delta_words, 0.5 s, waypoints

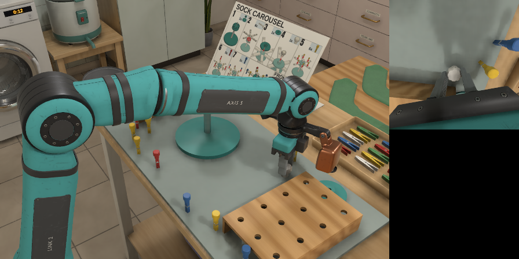R 227 760 823, 0 100 0, 58 0 81, 32. Camera 807, -2 61 79, 100 3 0

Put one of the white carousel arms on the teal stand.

R up 3 away 1 tipaway 0 open 14
